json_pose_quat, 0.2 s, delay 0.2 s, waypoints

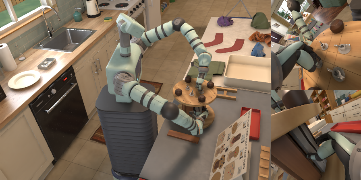R 471 -67 117, -39 88 -27, 91 41 1, 39, tips 16 13 104, 19 65 105, 4 65 105. L 467 -16 242, 0 0 -100, 18 98 0, 0, tips 18 -37 67, 15 -37 103, 5 -37 62. Base. Camera 414 -1307 1234, -21 77 -60, 98 19 -11
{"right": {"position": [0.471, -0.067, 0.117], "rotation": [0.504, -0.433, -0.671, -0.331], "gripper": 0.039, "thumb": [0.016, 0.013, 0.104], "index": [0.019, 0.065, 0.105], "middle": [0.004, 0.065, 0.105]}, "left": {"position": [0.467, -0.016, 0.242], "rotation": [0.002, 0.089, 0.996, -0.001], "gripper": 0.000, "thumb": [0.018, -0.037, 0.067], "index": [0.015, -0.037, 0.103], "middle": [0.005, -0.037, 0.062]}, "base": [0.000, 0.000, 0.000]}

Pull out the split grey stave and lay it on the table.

{"right": {"position": [0.471, -0.069, 0.113], "rotation": [0.505, -0.436, -0.669, -0.327], "gripper": 0.025, "thumb": [0.017, 0.052, 0.089], "index": [0.017, 0.039, 0.097], "middle": [0.004, 0.052, 0.101]}, "left": {"position": [0.482, -0.032, 0.242], "rotation": [0.005, 0.089, 0.996, 0.003], "thumb": [0.017, -0.037, 0.068], "index": [0.015, -0.039, 0.104], "middle": [0.005, -0.037, 0.063]}}
